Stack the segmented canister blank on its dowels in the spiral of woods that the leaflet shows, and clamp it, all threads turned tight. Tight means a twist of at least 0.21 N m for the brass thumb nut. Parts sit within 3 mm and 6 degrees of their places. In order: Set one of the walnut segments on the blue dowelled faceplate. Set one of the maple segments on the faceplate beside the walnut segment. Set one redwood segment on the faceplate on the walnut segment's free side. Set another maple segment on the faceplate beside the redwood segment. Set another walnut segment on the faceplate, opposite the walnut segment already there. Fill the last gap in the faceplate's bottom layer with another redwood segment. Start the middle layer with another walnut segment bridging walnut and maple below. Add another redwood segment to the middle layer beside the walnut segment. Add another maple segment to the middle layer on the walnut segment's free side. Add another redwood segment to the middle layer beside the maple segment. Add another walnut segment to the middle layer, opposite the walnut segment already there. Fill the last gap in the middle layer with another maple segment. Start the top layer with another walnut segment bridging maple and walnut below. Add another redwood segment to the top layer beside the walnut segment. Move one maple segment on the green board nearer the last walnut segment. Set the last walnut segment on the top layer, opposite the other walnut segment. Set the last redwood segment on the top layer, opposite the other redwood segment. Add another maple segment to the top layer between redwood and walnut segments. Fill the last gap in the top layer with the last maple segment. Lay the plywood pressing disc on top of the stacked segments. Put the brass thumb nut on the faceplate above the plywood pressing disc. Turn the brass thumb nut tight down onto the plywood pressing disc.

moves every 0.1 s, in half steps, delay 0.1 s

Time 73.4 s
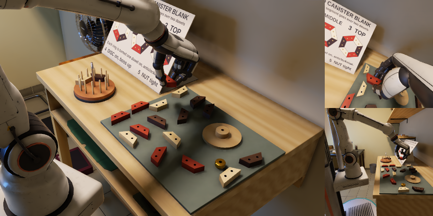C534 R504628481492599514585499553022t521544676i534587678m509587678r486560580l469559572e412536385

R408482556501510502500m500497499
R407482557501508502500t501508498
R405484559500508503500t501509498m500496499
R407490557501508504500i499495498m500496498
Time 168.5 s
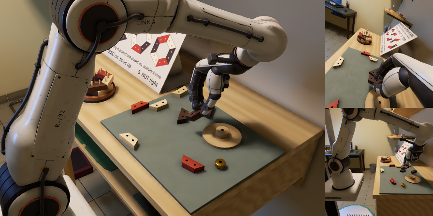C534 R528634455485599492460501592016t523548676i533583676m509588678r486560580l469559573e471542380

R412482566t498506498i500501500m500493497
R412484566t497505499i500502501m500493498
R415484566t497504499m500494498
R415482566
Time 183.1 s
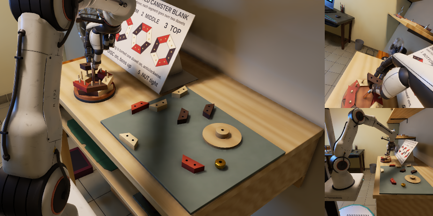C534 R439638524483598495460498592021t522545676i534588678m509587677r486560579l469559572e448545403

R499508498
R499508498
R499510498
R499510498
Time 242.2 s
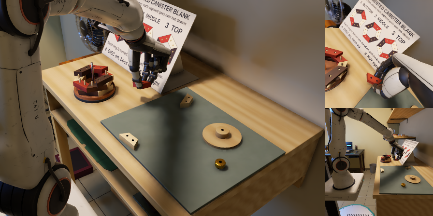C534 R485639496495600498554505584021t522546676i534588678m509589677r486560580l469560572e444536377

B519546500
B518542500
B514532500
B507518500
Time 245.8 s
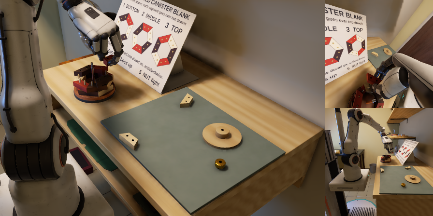C534 R453626509505599510587501450021t522546676i534588678m509589678r486560580l469560572e430539415

R477498488499538498500
R477496488499538498500t501512497m499493497r499501499
R480496489500536500500
R480498489500536500500
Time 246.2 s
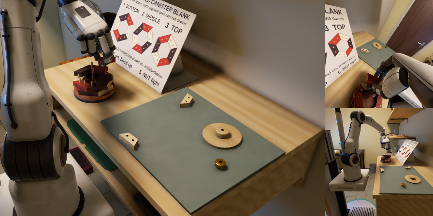C534 R448625507510599508567500426021t522546676i533588678m509589677r486561580l469560572e428542423

R480496489499536498500
R479496491499536498500
R479496491500538500500
R480496489500538500500
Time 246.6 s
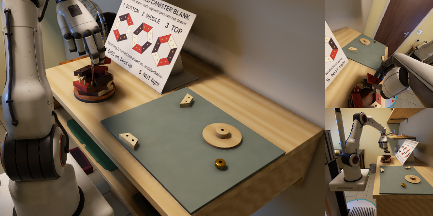C534 R444624505513599506547499412021t522546676i533588678m509588677r485561579l469560572e428544427

R480496489499536498500
R478498490499536498500
R479500491499536498500
R481500490499536498500
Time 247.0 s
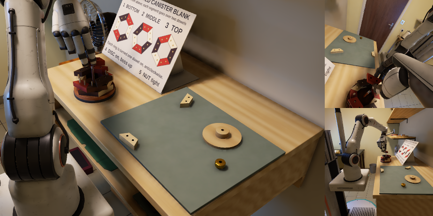C534 R439624503515599501520498402021t522546676i533588678m509588677r485561579l469560572e428547432

R481504490500536500500
R482514489500534500500
R484522490500530500500
R489534494500520500500
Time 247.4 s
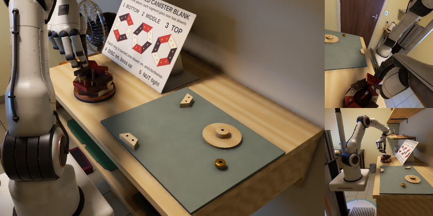C534 R434625501516599496493498400021t522546676i533588678m509588677r485561579l469560572e429548435

R496540495500510500500
R499526496
hold
R500496497501500502500
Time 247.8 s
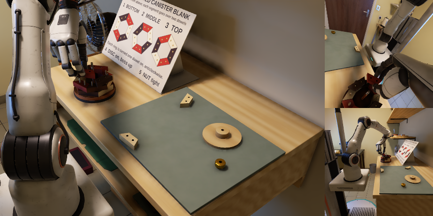C534 R433633500517598494483497402021t522546676i533588678m509588677r485561579l469560572e429550437

hold
hold
hold
R500500497
R500504497
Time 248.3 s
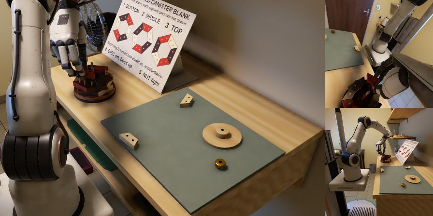C534 R433632500516599494483497402021t522546676i533588678m509588677r485561579l469560572e429549437

R502508496500498497500
R502510496
R502508496502500499500
R503508497503500497500
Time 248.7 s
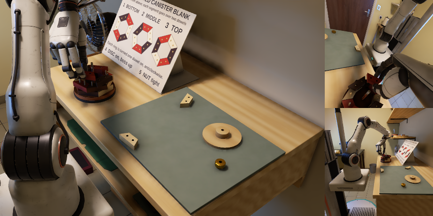C534 R433635500518598495484498401021t522546676i533588678m509588677r485561579l469560572e429550437

R503506497502498496500
R500508497
R500508497
R500508497
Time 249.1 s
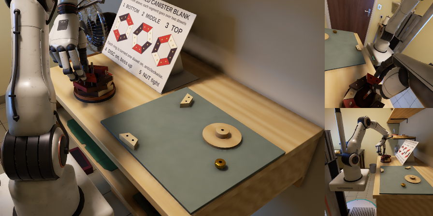C534 R433636500520598495484499401021t522546676i533588678m509588677r485561579l469560572e429550437

R500508497
R500508497
R500508497
R500508497
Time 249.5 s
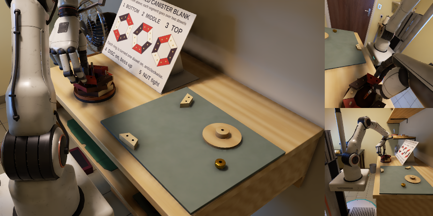C534 R433639500520598495484499401021t522546676i533588678m509588677r485561579l469560572e429550437

R500508497
R500508497
R500508497
R500508497
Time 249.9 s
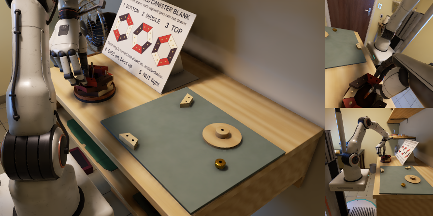C534 R433641500520598495484499401021t522546676i533588678m509588677r485561579l469560572e429550438

R500506497
hold
R500502497
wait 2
R500500497t500507498i500497499m500497499
Rt500501500i500500501m500499500
R500498497t500499500i500501500m500501500
R500492497t500499500i500502500m500502500
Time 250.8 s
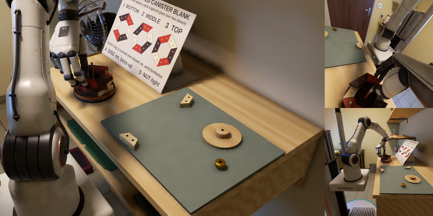C534 R433641500520598496484499401024t522544677i534589678m509589677r485561579l469560572e429550438

R500468497t500498500i500502500m500503500
R502440496t500498500i500503500m500503500
R511420485502504499500t500496500i500503500r500499502l500499502
R523420469500510500500i500503500m500502500l500500504
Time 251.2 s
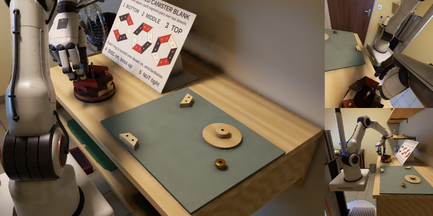C534 R434633499519598496484499401029t521542677i534591678m509592677r485561580l469560572e429549436

R544444444500520500500r500497508l501498505
R561474423500526500500t500499500m500502501r500498506l502497508
R567496413500528500500l501497506
R567508413498530501500r500500503l500500502
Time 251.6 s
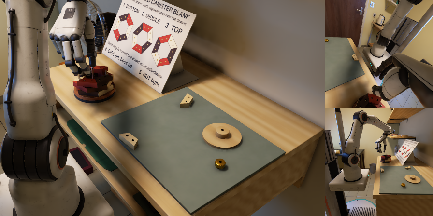C534 R444623486518598494470500405034t521539677i534594678m509594678r486558587l469557580e433542424

R566520414498530501500r500500503l500500503
R566530414498528501500r500500503
R564536415498528501500r500500503l501499503
R561540418500528500500r500500503
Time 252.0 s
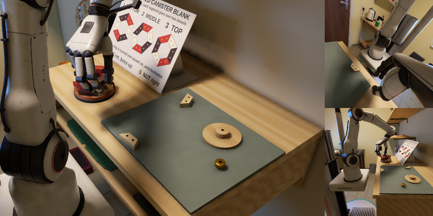C534 R457628468515599491450500413034t521539677i534594678m509594678r486558591l469556584e437538410

R561542418500526500500
R561540418500526500500
R558542423500524500500
R550540435500520500500
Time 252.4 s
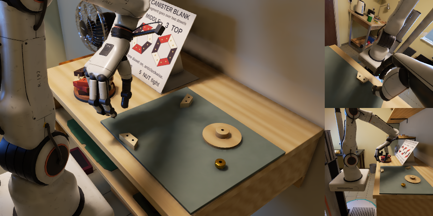C534 R470638451512599489434500425034t521539677i534594678m509594678r486558593l469556585e439536401

R533542456499514498500
R517538474499508498500
R506524489
hold
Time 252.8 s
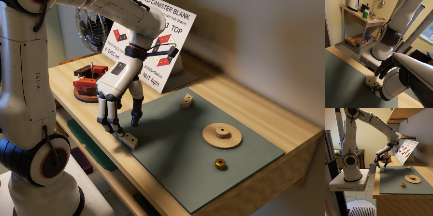C534 R476646442511599488427500432034t521539677i534594678m509594678r486558593l469556585e440536400

hold
hold
R498506501
R497516503
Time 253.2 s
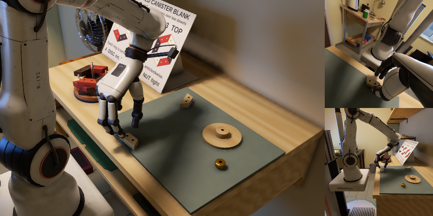C534 R476647442511599488427500432034t521539677i534594678m509594678r486558593l469556585e441536400

R498524501
R499526498t500503500i500497500m500497500
R500522497t500505500i500495500m500495500
R500516497i500494500m500494500
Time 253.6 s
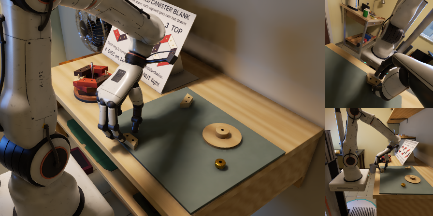C534 R476653443511599487427500432029t521542677i534591678m509592678r486558593l469556585e442537403

R502506499t500504500i500495500m500495500
Rt500502499i500498499m500499499
Rt501507498i499497499m500497498r500500498l501500497
Rt501513496i499495498m500495497r500500496l501501496
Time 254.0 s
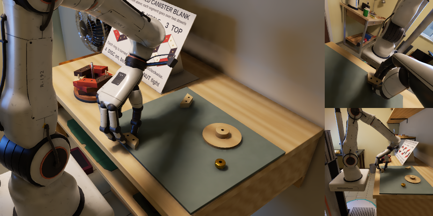C534 R476654443511599488427500432024t521543676i534588678m509589678r486558593l469556585e443537404

R499494498t501514496i499494498m500494498r500500496
R498470501502498499500i499493498r500500496l501501496
R498444504502492499500t501512497r500501496
R495438515500480500500m499494498r500501496l501501497
